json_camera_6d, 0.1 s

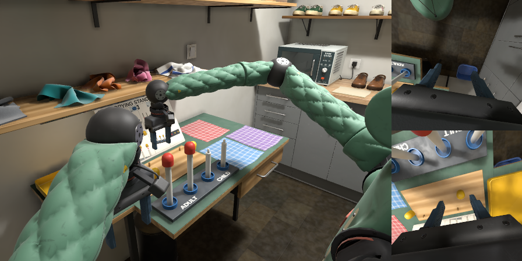R -136 50 992, 1 91 42, -67 31 -67, 59. L -132 194 496, 0 91 42, -68 31 -67, 71. Base. Camera 645, 0 -91 -42
{"right": {"position": [-0.136, 0.050, 0.992], "rotation": [0.738, 0.276, -0.616, -0.675, 0.311, -0.669], "gripper": 0.059}, "left": {"position": [-0.132, 0.194, 0.496], "rotation": [0.737, 0.284, -0.613, -0.676, 0.308, -0.670], "gripper": 0.071}, "base": [0.000, 0.000, 0.000]}

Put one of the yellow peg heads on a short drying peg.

{"right": {"position": [-0.151, 0.078, 1.016], "rotation": [0.738, 0.280, -0.614, -0.675, 0.311, -0.669], "gripper": 0.059}, "left": {"position": [-0.132, 0.194, 0.496], "rotation": [0.737, 0.284, -0.613, -0.676, 0.308, -0.669], "gripper": 0.071}, "base": [0.000, 0.000, 0.000]}
